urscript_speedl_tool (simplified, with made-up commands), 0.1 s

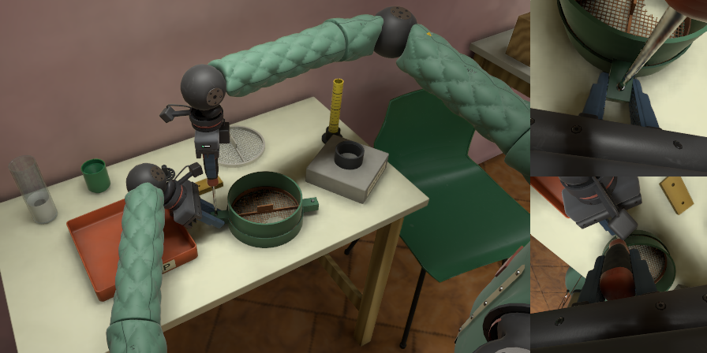R -124 743 825, 0 100 0, -4 0 100, 28. L -124 912 825, 69 71 13, 19 0 -98, 26. Camera 940, 0 68 73, 100 1 0

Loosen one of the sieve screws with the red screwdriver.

right: speedl(in_tool([-0.001, 0.000, 0.000, -0.01, 0.02, -2.02]), a=5)
right: rq_move(255)
left: speedl(in_tool([0.000, 0.000, 0.000, 0.00, 0.00, 0.00]), a=5)
left: rq_move(255)
